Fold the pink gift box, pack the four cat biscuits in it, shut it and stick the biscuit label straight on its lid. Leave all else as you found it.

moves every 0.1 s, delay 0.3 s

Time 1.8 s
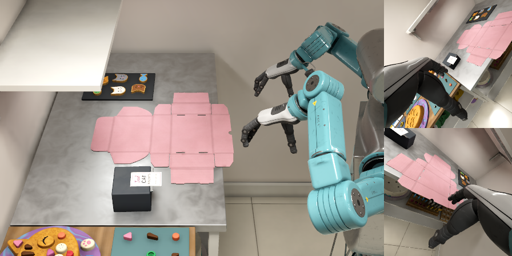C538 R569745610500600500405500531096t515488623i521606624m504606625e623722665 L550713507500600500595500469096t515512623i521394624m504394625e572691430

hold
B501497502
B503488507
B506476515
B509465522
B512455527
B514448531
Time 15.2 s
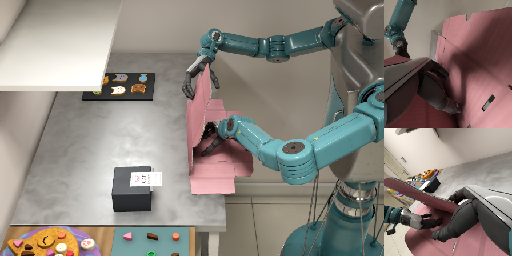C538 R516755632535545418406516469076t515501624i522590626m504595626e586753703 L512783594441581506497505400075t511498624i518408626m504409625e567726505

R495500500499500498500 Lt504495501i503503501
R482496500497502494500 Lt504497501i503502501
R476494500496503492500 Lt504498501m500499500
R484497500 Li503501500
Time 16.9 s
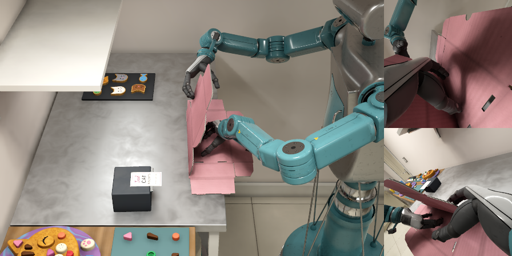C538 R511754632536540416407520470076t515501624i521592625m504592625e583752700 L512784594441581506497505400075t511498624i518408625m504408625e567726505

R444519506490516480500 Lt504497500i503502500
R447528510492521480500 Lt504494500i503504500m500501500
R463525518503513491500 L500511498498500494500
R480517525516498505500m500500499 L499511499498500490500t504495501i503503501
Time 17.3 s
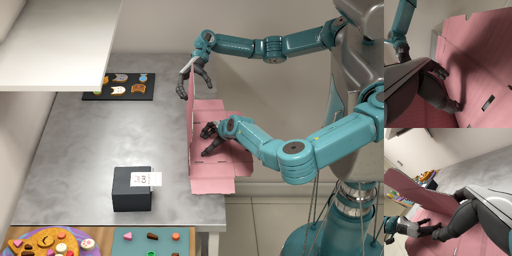C538 R499756633533528410408532476076t515501624i521592625m504592626e574748691 L512783594441581506497505400074t511498624i518408626m504409625e567726505

R492510528524489514500 L499510499497500487500t504497501
R499507526526485517500m500501500 L498510498497499485500t504498501i503502501m500499500
R501506524525483517500 L498511499496499483500
R501507521525482517500 L498511499496499483500t505499500i503501500
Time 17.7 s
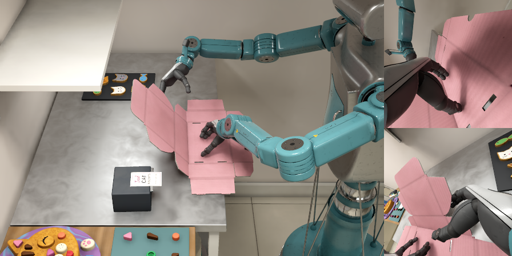C538 R486766642527541413408536488076t515501624i521592625m504592625e567738686 L512783594450586505497504400074t511498624i518408625m504409625e565721507

R501508515524480516500 L499511499496500484500
R502509510522478515500 L500512499496500486500
R502510505520476515500 L501512499497500489500t504500501
R502512503520476515500 L502512499497500492500
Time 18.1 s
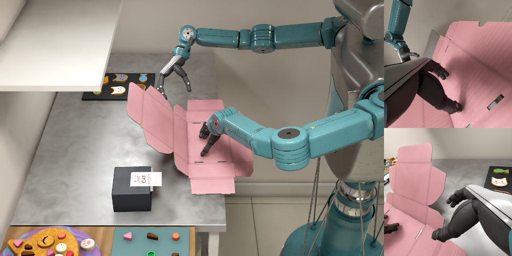C538 R487770652532576443406519473076t515501624i521592625m504593625e565732686 L511783594469595503499503400074t511498624i519407625m504409625e563720512

R502513500519475516500e502502504 L503512499497500494500
R503513498518475516500e504506508 L503512498498500495500m500499500
R504513496514476516500e506510509
R504513494511477515500
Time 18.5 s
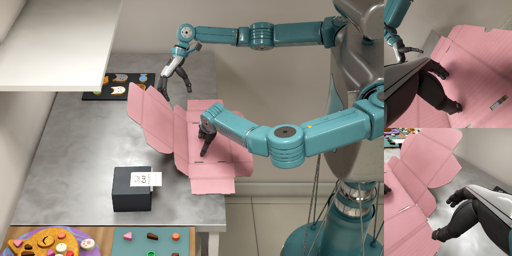C538 R488774655527593475415511448076t515501624i521592625m504593625e565731685 L511783594479598502499502400075t511498624i519408625m504409625e561721515

R503511495508482512500 Lt504499500
R502507496505488508500 Lt504498500i502502501m500501500
R501504498502494504500
hold
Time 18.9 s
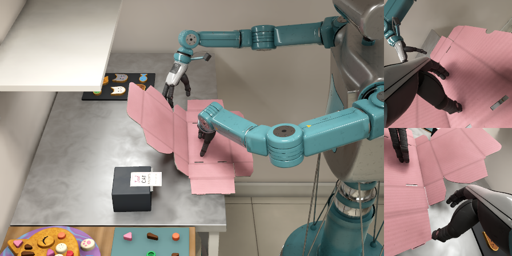C538 R489780654507600502438506422076t515501624i521592625m504593625e567735689 L511783594481598502500501400075t511498624i519408625m504408625e561721516

L504512499t504500501
Li502501500m500499500
hold
Li502501500
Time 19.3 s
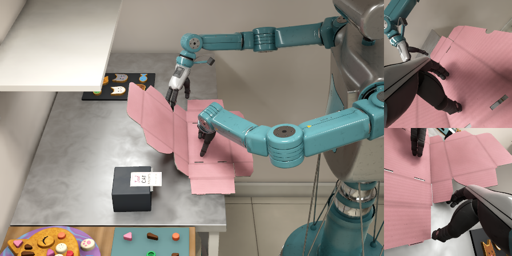C538 R489781654502600504442505419076t515501624i521592625m504593625e568736690 L511783594481598502499502400074t511497624i519407625m504409625e561721515

R499500500 Lt505497500i502502501m500501500
Lt505496500i502503501
hold
Lt504497501
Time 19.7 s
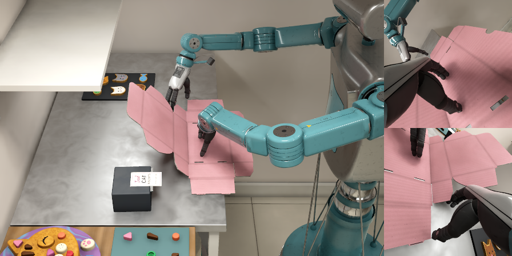C538 R489781654503600504442505419076t515501624i521592625m504593625e568736690 L511783594481598501500501400075t511498624i519408625m504408625e561721516

Lt504498501i502503501
Lt504499501i502502501
R501499500500499500500 Li502501500m500499500
R505497500500497500500 Lt504498500i502502500
R513493502500496500500 Lt504496500i502504500m500501500
R527487504 Li502503501m500501500
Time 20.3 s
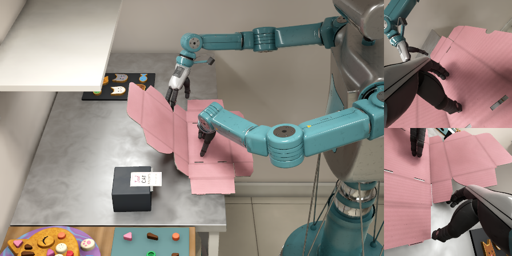C538 R490781654503600504442505419076t515501624i521592625m504593625e568736690 L511783594481598502500502400074t511498624i519408626m504409625e561721515

R537485498 Lt504497501
R538487480 Lt504498501i502502501
R531492462 Lt504499501i502502500m500499500
R519498453i501500501 Li502501500
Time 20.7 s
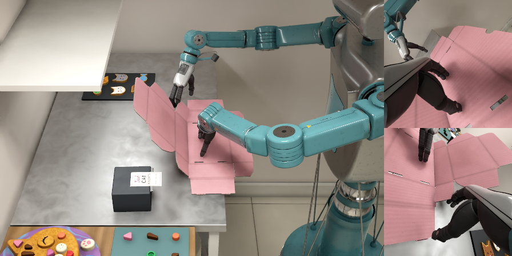C538 R498776655502600505445505417077t515501624i521593625m504593625e574738700 L511783594481598502500502400074t511497624i519407625m504409625e561721515

R506504454 Lt504499500
R497510461
R492514471 Lt504500500
R492516480
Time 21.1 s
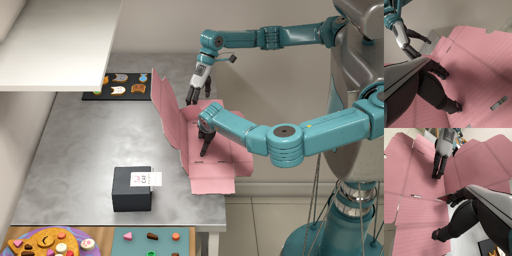C538 R509774639502600504445505417076t515501624i521592626m504592625e574741698 L511783594481598502500502400074t511498624i519408625m504408625e561721516

R494514487i500500499
R496509494
R503500500m501501500
R518488507
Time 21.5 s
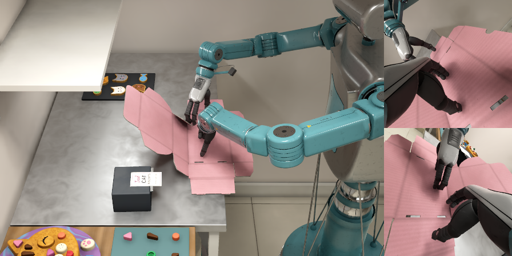C538 R507779628503600504445505416076t515501624i521592626m504592625e571743690 L511783594481598502500502400075t511498624i519408625m504408625e561721515

R528475514e511492528
R527462518
R527460515499500500500
R535471503496501503500
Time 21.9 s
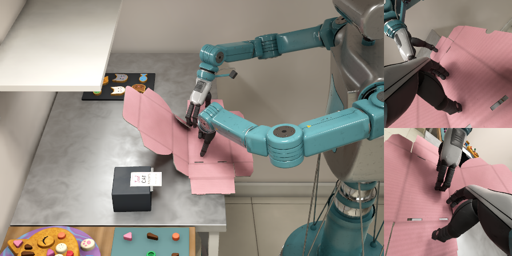C538 R512777629502600504445505416076t515501624i522592625m505592625e574743696 L511783594481598502500502400075t511498624i519408625m504408625e561721516

R543487491492502506500
R548501482490503507500
R546512478487503509500
R541521480483504512500
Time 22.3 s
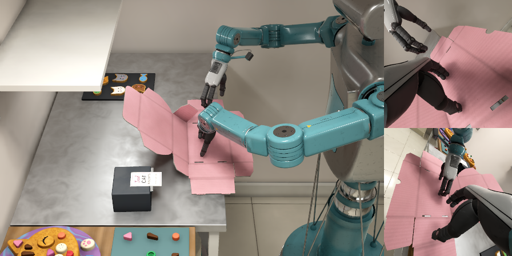C538 R526763632498600500444499417076t515501624i522592625m505593625e581741707 L511783594481598502500502400075t511498624i519408625m504408625e561721516

R533526485480504515500
R522528491478505517500
R512531496478505518500
R506533498480504517500
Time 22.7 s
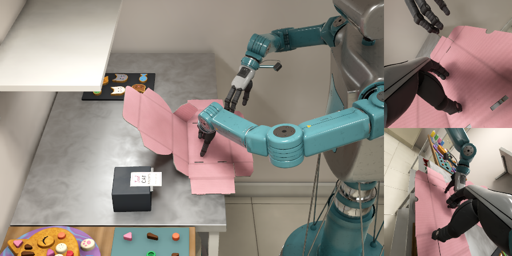C538 R544769623481596479442472424077t515501624i522592625m505593625e599753715 L511783594481598502500502400075t511498624i519408625m504408625e561721516

R503531498484504514500
R501524498488503510500
R500516499492502506500
R499508500
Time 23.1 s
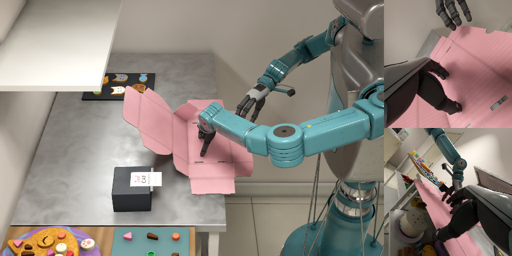C538 R549780620458578454449437441077t515501624i522592625m505593625e624765715 L511783594481598502500502400075t511498624i519408625m504408625e561721515

hold
hold
R486499499500500500500
R476496498
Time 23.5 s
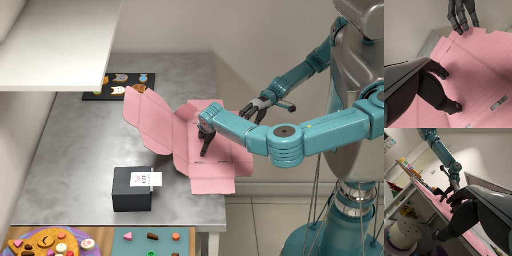C538 R549786620451570448453428449077t515501624i522592625m505593625e630769712 L511783594481598502500502400075t511498624i519408625m504408625e561721516

R481483498503500497500
R491470497506500494500
R490464497508500492500
R482465496509500491500
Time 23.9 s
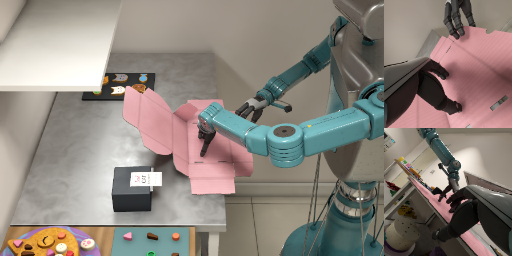C538 R543784619451570448452429449077t515501624i522592625m505593625e622768712 L511783594481598502500502400075t511498624i519408625m504408625e561721516

R474471497509502492500t497505501
R470478498507504494500t497506501
R467486498506505494500t497507501
R465494498506506494500t497508501
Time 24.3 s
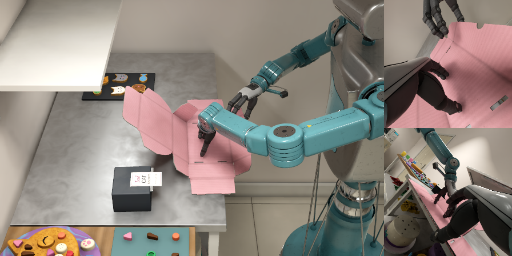C538 R538771618459581457444441441080t517497624i522592625m505593625e606761712 L511783594481598502500502400075t511498624i519408625m504408625e561721516

R465502499505506495500t496509501
R468508499504505495500t496510501
R475510500503503497500t496510501
R483510500t496510500
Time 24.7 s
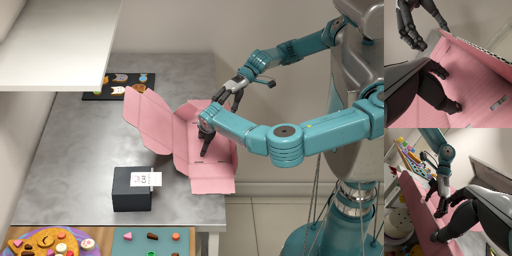C538 R524766617464588468435452442081t517497624i522592625m505593625e593759705 L511783594481598502500502400075t511498624i519408625m504408625e561721516

R491508501t496510500
R498503501
R509496501499498503500t496509500
R522491501497496504500t496507500
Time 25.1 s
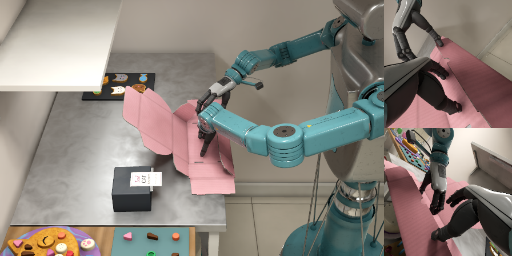C538 R516769617467590472430457443077t516500624i522592625m505593625e589758701 L511783594481598502500502400075t511498624i519408625m504408625e561721516

R534493504496494505500
R539496510497492505500t499502500
R535495525503489500500t500499500
R528492539510486494500t500497500
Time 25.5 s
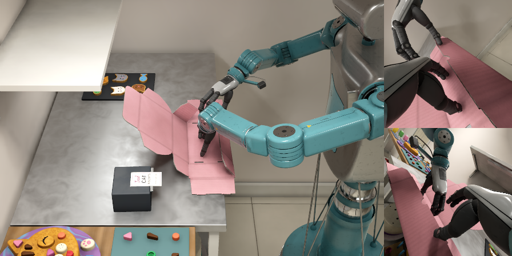C538 R525766618464587468435452441070t513508624i522592625m505593625e594758706 L511783594481598502500502400075t511498624i519408625m504408625e561721516

R524493546514484491500t502494500
R523495546516483490500
R521499540517482489500t502496500
R520505533518481488500
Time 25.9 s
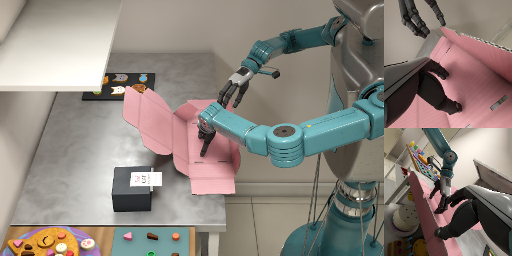C538 R537763630472591471444459428071t513506624i522592625m505593625e602743723 L511783594481598502500502400075t511498624i519408625m504408625e561721516

R519511529519480488500
R517517526518481489500
R509529517512487492500
R502538508506494495500
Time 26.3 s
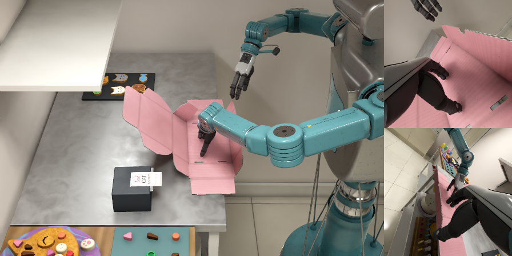C538 R546764647491599491462488408076t515502624i522592625m505593625e602733727 L511783594481598502500502400075t511498624i519408625m504408625e561721516

R498535503
R497524501
R498513500
hold
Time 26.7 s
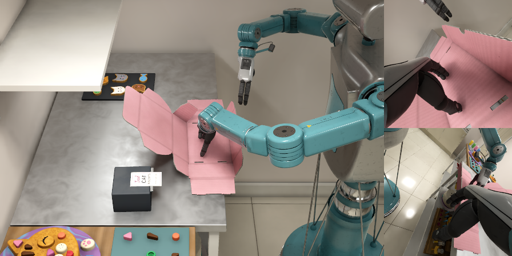C538 R550776654501600505477505403076t515502624i522592625m505593625e601736726 L511783594481598502500502400075t511498624i519408625m504408625e561721516

hold
hold
R490497505
R478495510
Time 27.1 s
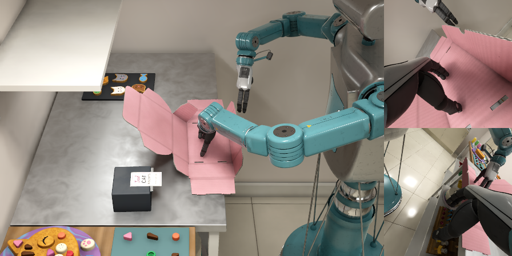C538 R550781654501600505477505403076t515502624i522592625m505593625e601737725 L511783594481598502500502400075t511498624i519408625m504408625e561721516

R465493508
R456491500m499500500
R456491487
R463494474m499500500e465500472
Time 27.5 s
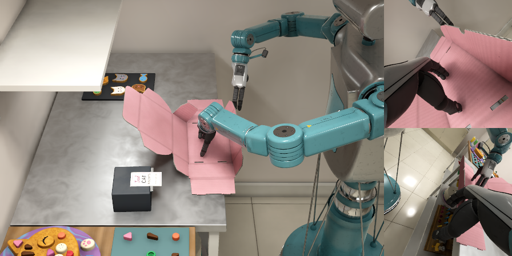C538 R541779656501600505477505403076t515502624i522592625m505593625e597737723 L511783594481598502500502400075t511498624i519408625m504408625e561721516

R475498464
R486501459
R500505459
R509508464
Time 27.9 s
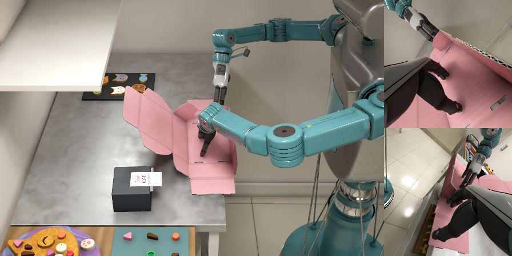C538 R526776647502600505477505403075t515502624i522592625m504592626e583738711 L511783594481598502500502400075t511498624i519408625m504408625e561721516

R514509473
R514509482
R510507490
R502501497i500501501
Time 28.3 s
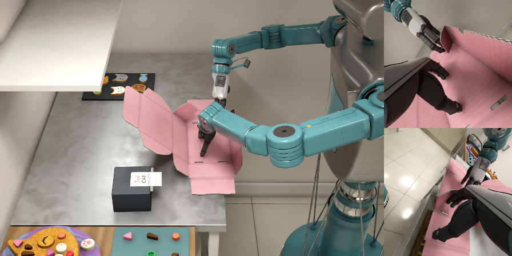C538 R529779632501600505477506403075t515502624i521591625m504592625e579741704 L511783594481598502500502400075t511498624i519408625m504408625e561721516

R486488506
R472473514
R471460522499500501500
R481456528497501502500
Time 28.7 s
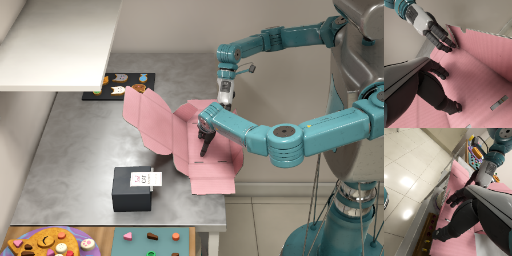C538 R529778630501600505477505403076t515502624i521593626m504592625e578741703 L511783594481598502500502400075t511498624i519408625m504408625e561721516

R498474542488506506500i500500499
R513498555480511510500e560509557
R522514561476513512500e581511560
R524519558475512513500e584501549
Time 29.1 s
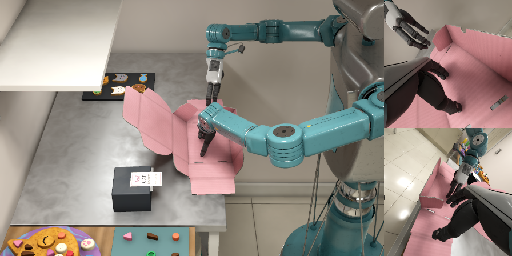C538 R521763642497600497473496404076t515502624i521592626m504592625e580735709 L511783594481598502500502400075t511498624i519407625m504408625e561721516

R521521545478511511500e570495532
R517523533482510509500
R515524526484509508500
R515528521484509508500
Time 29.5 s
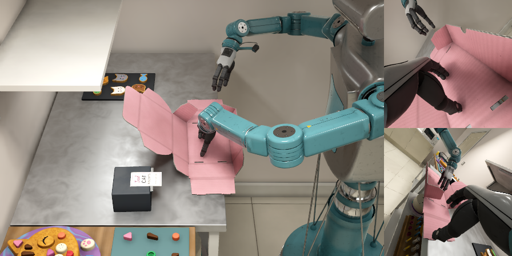C538 R531770666475589463461455420076t515502624i521592625m504592625e613737730 L511783594481598502500502400075t511498624i519408625m504408625e561721515

R517534516483509508500
R517537513483509508500
R513543510487508507500e530555468
R508551506491505505500e518558459
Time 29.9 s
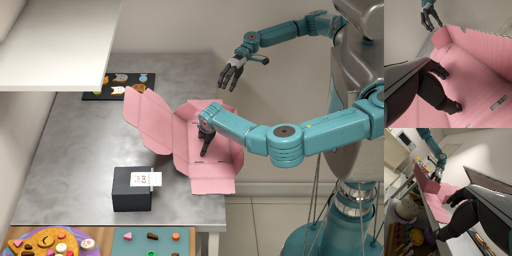C538 R536780673461576448458435436076t515502624i521592625m504592625e629743731 L511783594481598502500502400075t511498624i519408625m504408625e561721515

R503546500495502503500e505545462
R499532497e498527474
R498517498e497513487
R499507499e499504496
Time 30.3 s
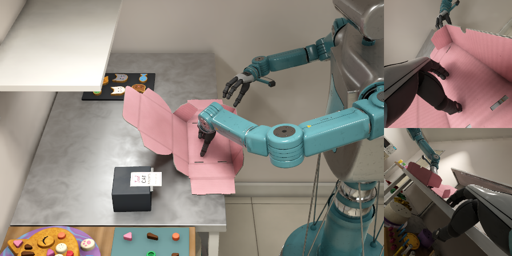C538 R540798676450564441459423451076t515502624i521592625m504592625e638766716 L511783594481598502500502400075t511498624i519408625m504408625e561721515

hold
hold
R491500488
R483499478500500499500
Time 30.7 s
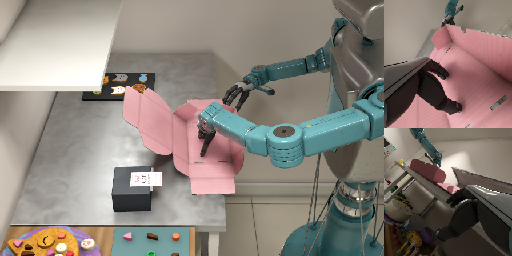C538 R540803675450564441459423451076t515502624i521592625m504592625e637769712 L511783594481598502500502400075t511498624i519408625m504408625e561721515

R485490483501498499500
R492479494502495498500
R494469500503492497500
R490463500504490497500
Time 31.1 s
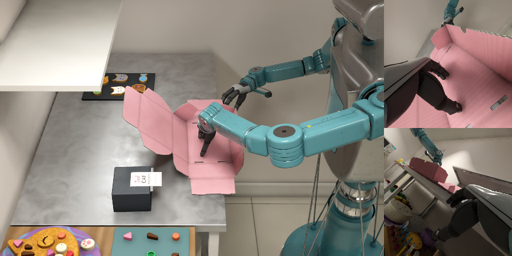C538 R535801669452565441459424450076t515502624i521592625m504592625e633770711 L511783594481598502500502400075t511498624i519408625m504408625e561721516

R482462498505487497500e467474519
R476464495507485496500m499503500
R473460490512483494500m500503500
R474456482516482493500
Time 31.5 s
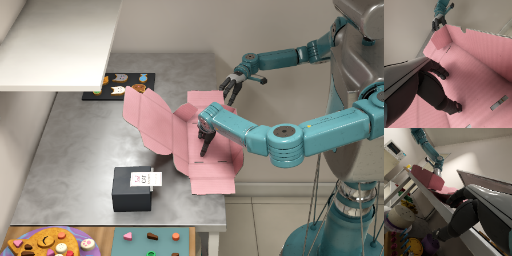C538 R531787668463570439465429439075t515502624i521592625m504591626e624761719 L511783594481598502500502400075t511498624i519408625m504408625e561721515

R476458474519481493500
R479463467521481494500m500502499
R482469461521483496500
R485476458520485497500
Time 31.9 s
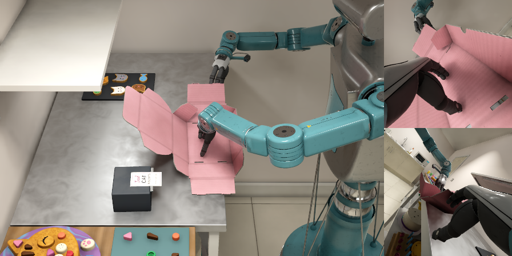C538 R522770661486585449478447418076t515502624i521592625m504592626e600749719 L511783594481598502500502400075t511498624i519408625m504408625e561721515

R491484458517491498500
R496490462512497500500m500501500
R499496473506500500500
R499498484
